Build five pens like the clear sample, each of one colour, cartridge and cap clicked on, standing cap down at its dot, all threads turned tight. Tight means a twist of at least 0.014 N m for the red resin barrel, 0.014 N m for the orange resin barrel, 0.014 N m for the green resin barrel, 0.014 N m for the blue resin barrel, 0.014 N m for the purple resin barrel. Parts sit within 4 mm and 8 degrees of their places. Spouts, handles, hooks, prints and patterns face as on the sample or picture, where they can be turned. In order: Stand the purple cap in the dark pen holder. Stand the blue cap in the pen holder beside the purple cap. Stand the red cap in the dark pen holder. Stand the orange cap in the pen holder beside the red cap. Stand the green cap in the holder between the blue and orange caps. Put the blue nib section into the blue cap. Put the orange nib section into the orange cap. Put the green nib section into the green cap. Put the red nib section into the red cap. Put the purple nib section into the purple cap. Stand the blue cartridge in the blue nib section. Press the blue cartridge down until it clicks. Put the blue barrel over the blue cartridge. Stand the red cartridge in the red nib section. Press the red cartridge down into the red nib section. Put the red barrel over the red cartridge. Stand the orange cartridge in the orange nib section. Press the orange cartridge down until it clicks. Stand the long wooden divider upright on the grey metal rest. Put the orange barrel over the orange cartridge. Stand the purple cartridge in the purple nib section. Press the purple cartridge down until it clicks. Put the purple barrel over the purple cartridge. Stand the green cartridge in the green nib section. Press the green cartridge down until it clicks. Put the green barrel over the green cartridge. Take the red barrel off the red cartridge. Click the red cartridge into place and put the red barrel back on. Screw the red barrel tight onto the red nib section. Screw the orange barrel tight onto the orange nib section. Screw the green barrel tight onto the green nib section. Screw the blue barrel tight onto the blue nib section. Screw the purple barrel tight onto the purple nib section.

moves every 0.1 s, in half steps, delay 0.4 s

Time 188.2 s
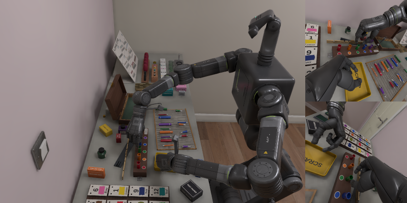C534 R486719489501600499473499404011t515528624i515565626m506543574r490540566l479539560e545664567 L522722470531556577594468485011t515472624i515435625m506456574r490460566l478461560e592662389

R585492562500486514500t501505499i501496499m500500499r500501498l500500499 L436436491477518469500
R596498570502482516500t500501500i500499500m500501500r500499500l500499500 L425436494474522464500
R603502571502482518500t501505499i501496499m500500499r500500499l500500499 L425442500472524462500e377470585
R605506573502482518500t500498501i499503501m500500501r500500501l500500501 L428448503472524462500
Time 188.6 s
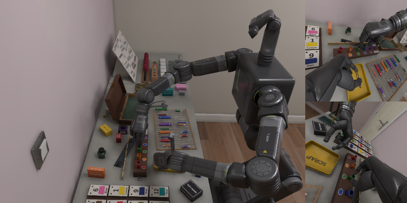C534 R493717493496600499477498403006t515531624i515561625m506543574r490540566l479540559e544663581 L517715468539557573590461483011t515472624i515435625m506456574r490460566l478461560e587660391

R608510573502482518500r500500501 L441458504474520467500
R605514573502482518500 L456470505480516475500
R603516571500482517500 L475482503487510485500
R605518570502482516500
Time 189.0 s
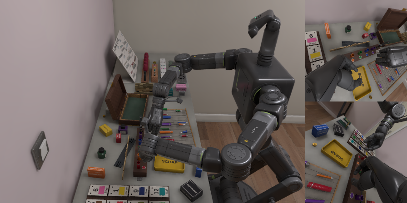C534 R512717507484599499489497401001t516535624i516558624m506543573r490540565l478539559e549663604 L503704466563555555574436480011t515472624i515435625m506456574r490460566l478461560e564655406

R603522569503482517500i500501500e561506578
R599526567503482517500
R585530559502484516500t500499500
R566534547500488511500
